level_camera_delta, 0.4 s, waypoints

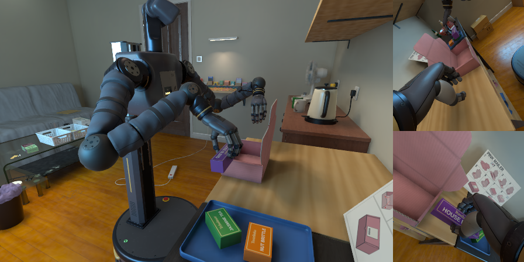R 95 270 609, 8 100 -4, 91 -9 -41, 35, tips 15 21 124, 21 72 125, 4 72 125, -12 71 121, -27 69 109. L 300 272 1007, 3 98 -19, 32 17 93, 28, tips 15 -25 124, 21 -69 125, 4 -68 125, -12 -69 121, -27 -71 109. Base. Camera 1154, 0 31 95, 100 1 0

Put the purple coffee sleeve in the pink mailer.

R593503641501499501485t500511498i501493498m500497499r500498499l500499500 L501500500500500500499t500500500i500500500r500500500l500500500 B500500500
